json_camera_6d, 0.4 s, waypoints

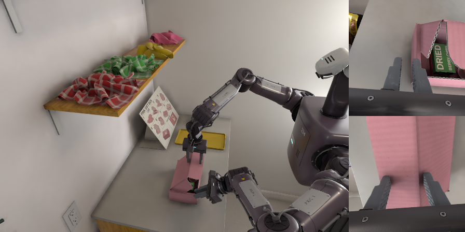R 99 220 1043, 3 85 53, -98 -9 20, 50. L 101 346 942, -73 43 53, 22 -58 78, 16. Base. Camera 911, -5 -85 -53
{"right": {"position": [0.099, 0.220, 1.043], "rotation": [-0.212, 0.525, -0.824, -0.977, -0.086, 0.197], "gripper": 0.050}, "left": {"position": [0.101, 0.346, 0.942], "rotation": [-0.647, -0.688, -0.329, 0.224, -0.583, 0.781], "gripper": 0.016}, "base": [0.000, 0.000, 0.000]}

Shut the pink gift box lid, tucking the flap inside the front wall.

{"right": {"position": [0.099, 0.220, 1.043], "rotation": [-0.225, 0.519, -0.825, -0.974, -0.092, 0.208], "gripper": 0.050}, "left": {"position": [0.061, 0.365, 0.973], "rotation": [-0.858, -0.455, -0.240, 0.195, -0.720, 0.666], "gripper": 0.016}, "base": [0.000, 0.000, -0.001]}
